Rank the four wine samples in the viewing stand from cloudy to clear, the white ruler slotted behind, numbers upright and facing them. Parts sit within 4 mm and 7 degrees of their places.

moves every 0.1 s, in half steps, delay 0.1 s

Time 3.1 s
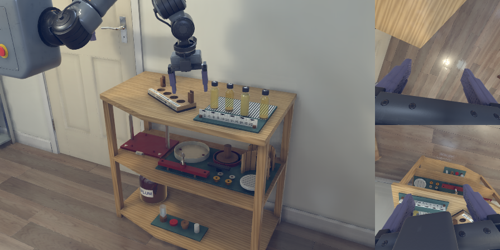C526 R502610540510599510401509509094e463510593 L387598666513599490479493402094e304516684

hold
B500497497
B500490488
B500480475
B500470463
B500461452
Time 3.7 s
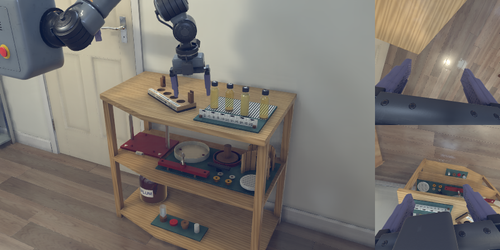C526 R506610525510599509402509516094e471510581 L400598660513599489473493404094e319516683

B499453443
B498448436
B498444431
B498441427
B497439425
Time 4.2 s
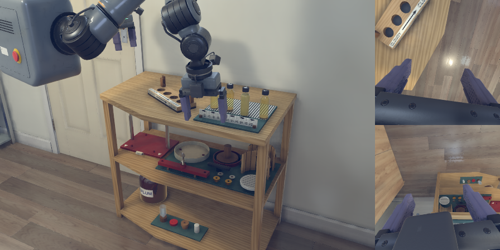C526 R513610471512599506409509540094e493510533 L445598628509599486449493414094e372516671

B497439426
B498442428
B498446433
B498451440
B499458448
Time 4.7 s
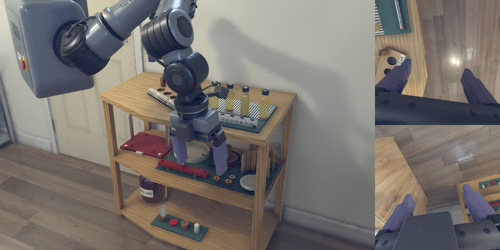C526 R505610413514599503422509563094e503510478 L481598582505599484428492431094e422516643

B500466457
B500475468
B500484481
B500494493
hold
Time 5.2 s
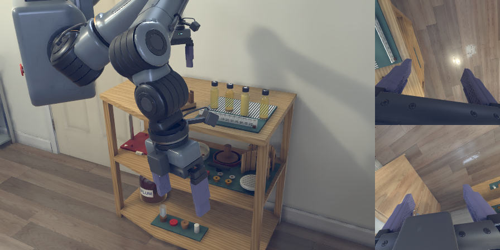C526 R498610391514599501430509570094e502510456 L491598562504599484422493438094e440516629

hold
hold
hold
hold
hold
L521514512495494495500
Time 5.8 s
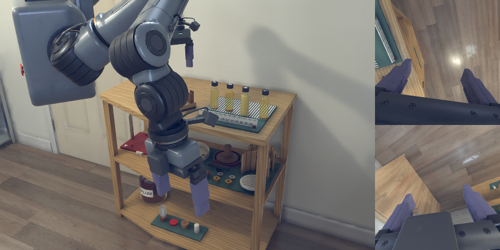C526 R498610392514599501429509570094e502510457 L491598562504599484422493438094e439516629

L546528526489486488460
L566540536487482484460
L577546542484478481460
L583552547483476477500
L585552549483476475460
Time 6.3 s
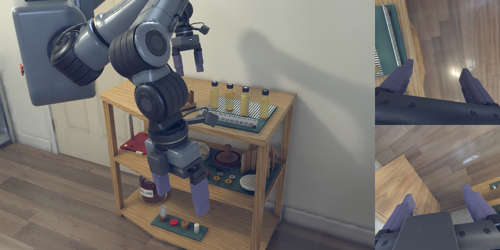C526 R498610392514599501429509570094e502510457 L507608571520595474431495428073e439529639

L585550551485476474460e492554532
L585550551487476474500
L585548549486476472500
L581546547489478474500
L565536540492482479500
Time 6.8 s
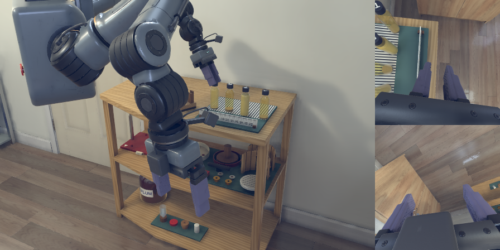C526 R498610392514599501429509570094e502510457 L530622585547583470448498415026e438545646

L547526530495486483500
L525514515
hold
hold
hold
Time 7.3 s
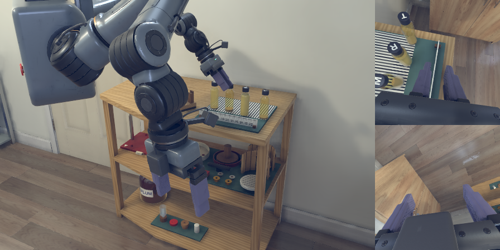C526 R498610392514599501429509570094e502510457 L539627590557577471455500411026e438550647

L502526498
L506556497
L507580495e518542490
L507590497e518544488
L506582497500500498500e516542489
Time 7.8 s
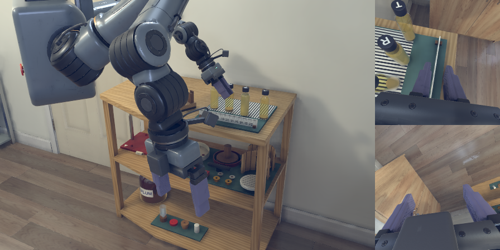C526 R498610392514599501429509570094e502510457 L540640589557577471455500411026e442559645

L504566497
L502552498
L500542500
L500524502
hold
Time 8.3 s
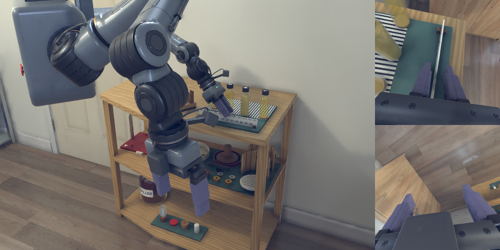C526 R498610392514599501429509570094e502510457 L541656589557577471455500411026e444567643

hold
L500500500500500500474
hold
hold
hold
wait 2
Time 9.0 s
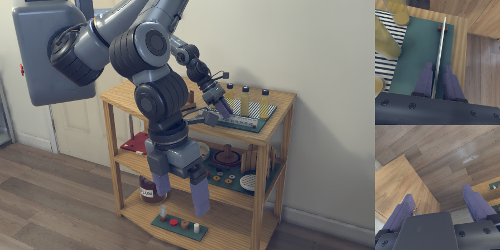C526 R498610392514599501429509570094e502510457 L541656589558576471455500411008e444567643

hold
hold
L498496500
L498472500
L498444502
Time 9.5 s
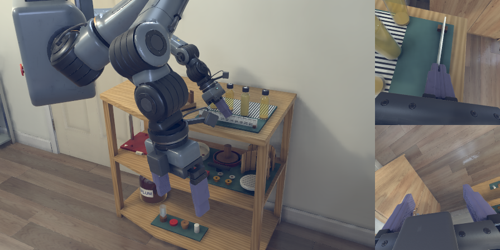C526 R498610392514599501429509570094e502510457 L541654589558576471455500411002e443565644

L492422512500502500500
L480412524498506500500
L464420546498510502500
L453438562500514502500
L442460570500518500500e426468541
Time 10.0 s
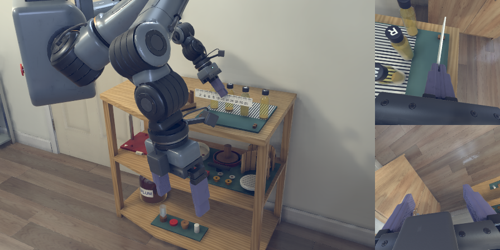C526 R498610392514599501429509570094e502510457 L532632600555576466447500415002e431554652

L436478578500518500500
L434492580500518500500
L434500582500518500500
L436504582500518500500
L434504582500518502500
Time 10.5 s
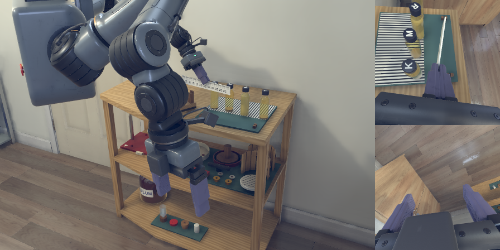C526 R498610392514599501429509570094e502510457 L515630620549576458435501424002e410552661

L434506580498518502500
L434506582500518500500
L434506582500518500500
L436506582500518500500
L436508582500518500500e470512504
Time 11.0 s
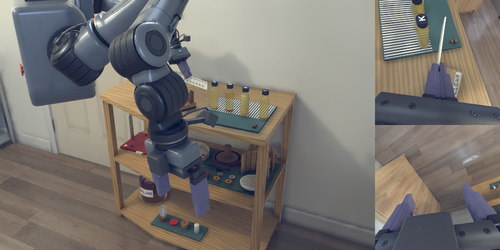C526 R498610392514599501429509570094e502510457 L497632643542576450423501437002e396553664

L439514575500518502500e484514503
L454520556500514502500
L472520536500508500500
L487514517
L495506505
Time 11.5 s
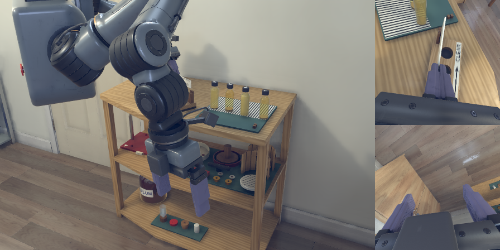C526 R498610392514599501429509570094e502510457 L486636657536576446417500445002e393555665

hold
hold
hold
L502504500500502502500
L502510500
L502512500502500502500
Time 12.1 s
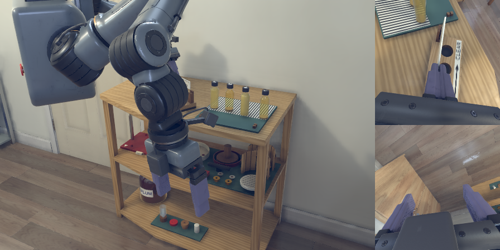C526 R498610392514599501429509570094e502510457 L486637657535577446416500446002e395555665

L500510500
L502510500
L504510501
L502510502
L500510502
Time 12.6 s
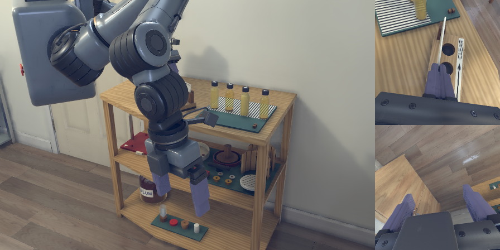C526 R498610392514599501429509570094e502510457 L486640657535577447416500445002e396556665

L500510500
L500510500
L500510500
L500512500
L500512500
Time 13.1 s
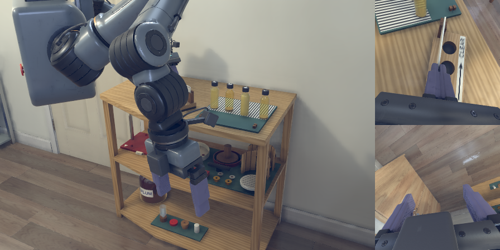C526 R498610392514599501429509570094e502510457 L486644657535577447416500445002e396557665

L500510500
L500510500
L500510500
L500512500
L500512500
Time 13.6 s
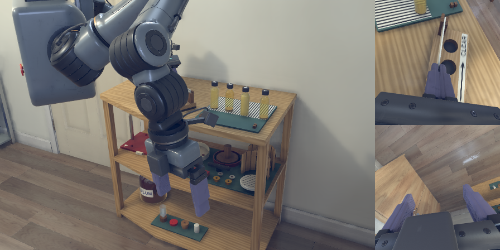C526 R498610392514599501429509570094e502510457 L486646657535577447416500445002e397558665

L500510500
hold
hold
hold
L498504500500500502518
hold
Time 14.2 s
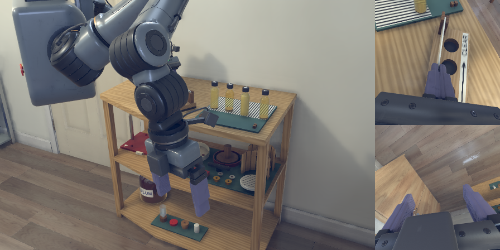C526 R498610392514599501429509570094e502510457 L486647657535576446416500445002e397559665

hold
hold
hold
L500500500502500500500
hold
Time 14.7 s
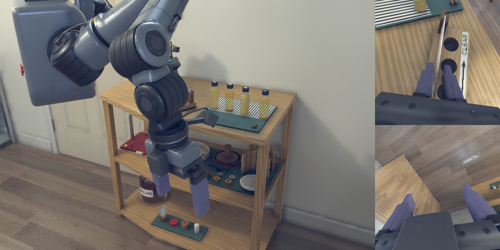C526 R498610392514599501429509570094e502510457 L486648657535577446416500445020e397559665

hold
L502484500500498500500
L502458500500494500500
L507434497500486500500
L517418491500476500500
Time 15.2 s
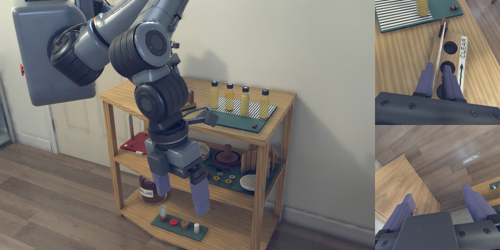C526 R498610392514599501429509570094e502510457 L487639657538577449420500440020e393557665

L525422483500468498500
L532444475498464498500
L537468470498464498524
L541484470500464498500
L541494468500464498500
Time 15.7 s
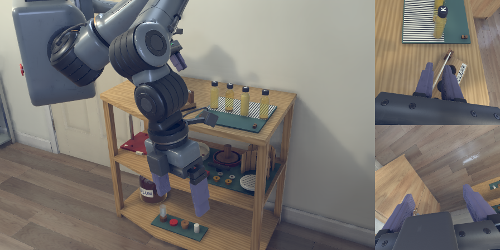C526 R498610392514599501429509570094e502510457 L496626650554576464444500417020e385556665

L541500468500464498500e510496500
L541504468500464500500
L541502468500464498500
L541504468500462498500
L539504468500462498500
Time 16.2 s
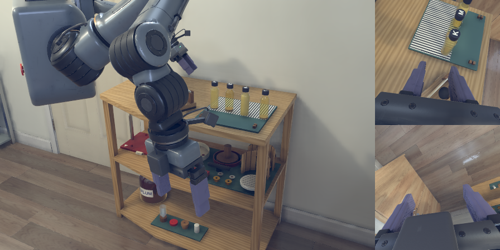C526 R498610392514599501429509570094e502510457 L507626641564575485476500403044e391556665

L539502468500464498500
L539502468500464500500
L539502468502464500500
L539504468502464498500e576484481
L537504468500462498500e587486475
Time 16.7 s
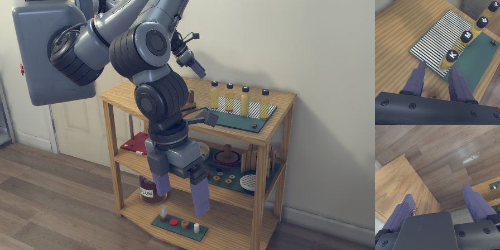C526 R498610392514599501429509570094e503510457 L518627632566575508511500401044e409554662

L537504470500464500500e592492468
L532504473502468500500e583494465
L522502479502476500500e563494469
L514500487500484500500
L505500495
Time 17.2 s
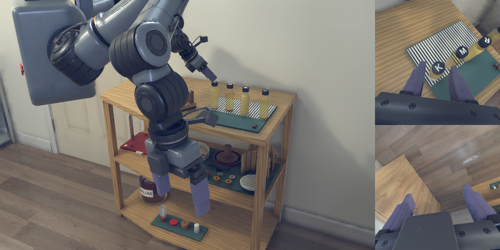C526 R498610392514599501429509570094e503510457 L526628626562574525537501407044e428552654

hold
hold
hold
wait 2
L500500502
hold
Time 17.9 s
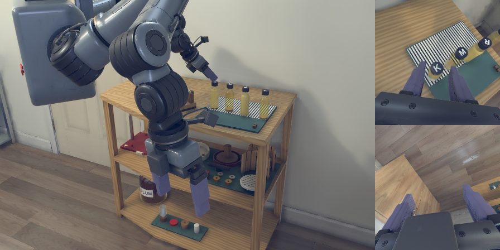C526 R498610392514599501429509570094e502510457 L526628626562574525537501407044e428552654

hold
hold
L509520504
L518538507500500498500
L519542504
L515534503
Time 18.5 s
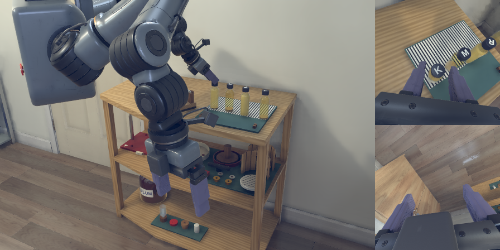C526 R498610392514599501429509570094e502510457 L529634627562574525537500407044e430555653

L509518502
hold
L500500502
L500500500500500500460
L500500500500500500460
L500500500500500500460
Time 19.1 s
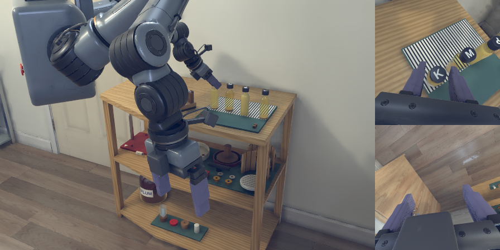C526 R498610392514599501429509570094e502510457 L530637627563574525537500407044e431557653

hold
L500500500500500500467
hold
L500496500
L498474500
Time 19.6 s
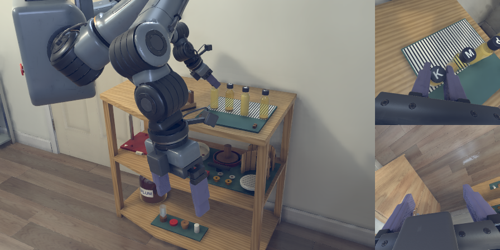C526 R498610392514599501429509570094e502510457 L530637627563574525537500407027e431557653

L493448505
L477430517500496500500e472462512
L457424529500492500500e456456517
L439432540500490500500
L426446549500488500500
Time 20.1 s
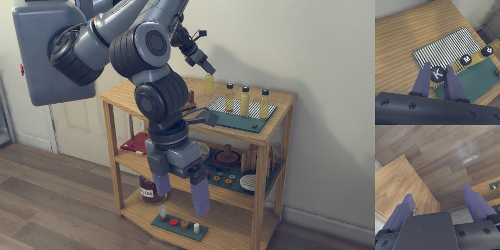C526 R498610392514599501429509570094e502511457 L519618634561574529542500409027e421548657

L421458552500488500500
L419466555500486500500
L417472555500486500500
L415478555500486502500
L413486556500486502500
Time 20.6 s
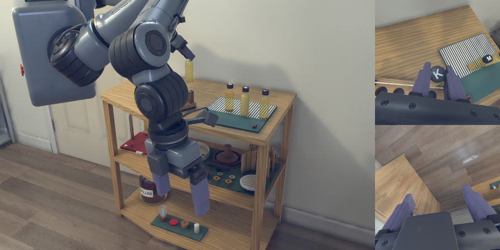C526 R498610392514599501429509570094e502510457 L498610648557574535553500415027e397548663

L415496557500486500500
L419520555500486500500
L428546547500488500500
L447570533500492500500
L469582520500496500500e463522499
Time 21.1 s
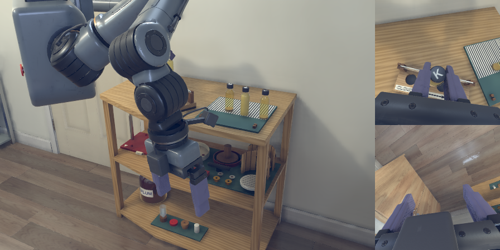C526 R498610392514599501429509570094e502510457 L478619661553574541562500421027e375557664

L487572509500498500500e486512501
L496550503
L498528500
L500508500
hold
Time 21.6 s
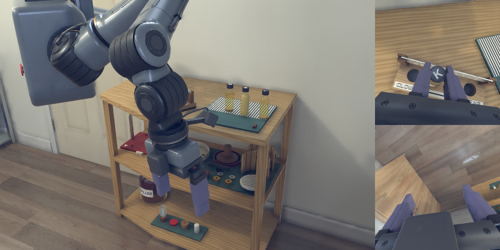C526 R498610392514599501429509570094e502510457 L476631662553574542562500422027e373560664

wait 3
L502498500
hold
hold
L500498500
hold
hold
L500504500502500500500
L500510500502500502500
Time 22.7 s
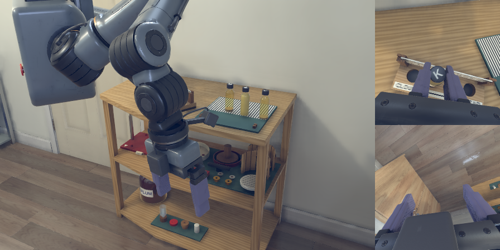C526 R498610392514599501429509570094e502510457 L476631662553574542562500422027e373560664

L500516498
L498520500
L498520500
L500518500500500500517
L500510500
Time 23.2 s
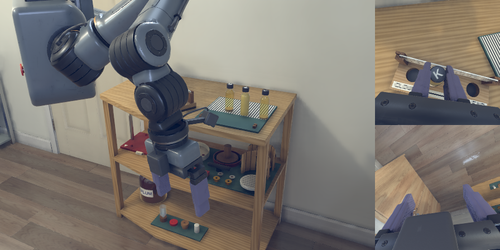C526 R498610392514599501429509570094e502510457 L476636662552574543562501422027e375560664

hold
hold
hold
hold
L500496500
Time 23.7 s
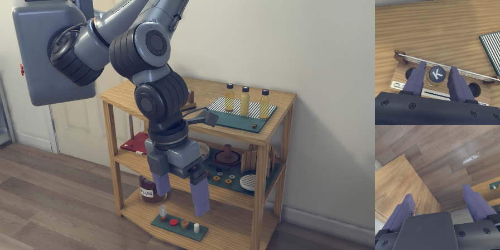C526 R498610392514599501429509570094e502510457 L476636662552574543562501422044e374561664

L500476500
L504452497
L522440486500502500500
L544440473500508500500
L565460457500512500500
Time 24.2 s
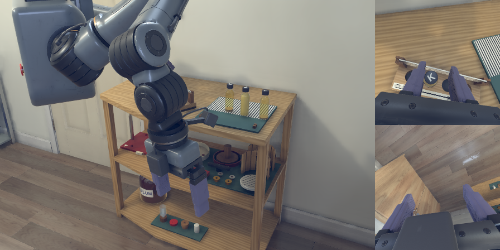C526 R498610392514599501429509570094e502510457 L481624659554574541560501420044e379557665

L579484448500512500500
L585500443500514500500e601474495
L585506443500516500500e591476488
L583508443500514500500e586486483
L583508443500514498500
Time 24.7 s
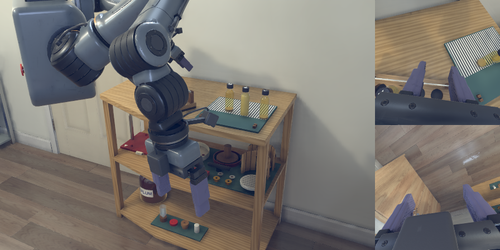C526 R498610392514599501429509570094e502511457 L504623644558574534549501413044e405551662

L585508443500516498500
L583508443500516500500
L581508444500514500500
L581508444500514498500
L581508444500516498500e568500464
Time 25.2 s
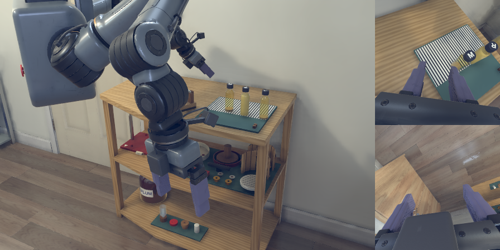C526 R498610392514599501429509570094e502511457 L529626626563573524535501406044e427552655

L578506448500514498500
L561506460500510498500
L541506470500508500500
L520502486
L506500497
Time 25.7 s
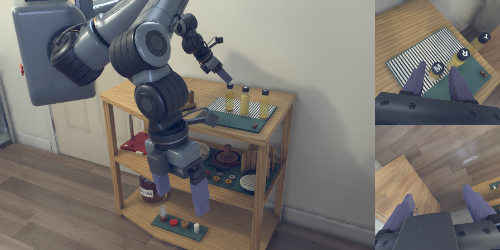C526 R498610392514599501429509570094e502510457 L542627618565573519528501404044e439553647

hold
hold
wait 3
L498500502
hold
hold
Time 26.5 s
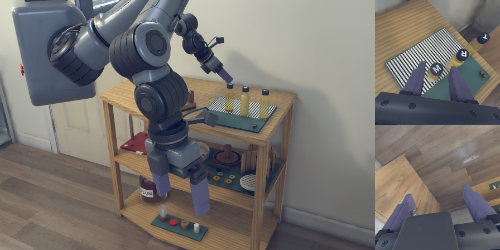C526 R498610392514599501429509570094e502510457 L541627618565573519528500404044e438553647

hold
L511520502
L519540502
L521544502
L517538503500502498500
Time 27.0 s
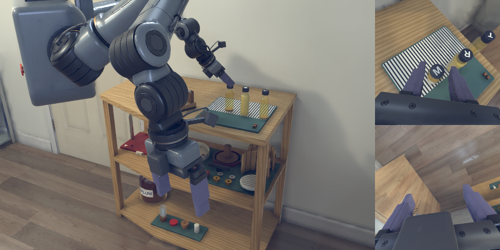C526 R498610392514599501429509570094e502510457 L545634619565573519528500404044e441556646

L509522502
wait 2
L500498502500500500460
L500500500500500500460
L500500500500500500460
hold
